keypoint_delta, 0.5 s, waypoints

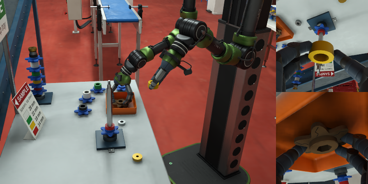R -70 783 1390, -8 84 -53, 94 -11 -31, 49, tips 0 -34 145, 12 37 147, -12 28 146. L 74 500 1032, -46 87 17, -34 0 -94, 30, tips 0 24 145, 12 -23 146, -12 -24 146. Base. Camera 809, 1 46 89, 100 -3 0

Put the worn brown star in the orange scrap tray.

R500500500479502507522497493t500488500i500508500m500515501 L500500500505500514495500486t500486495i500512496m500515495 B500500500
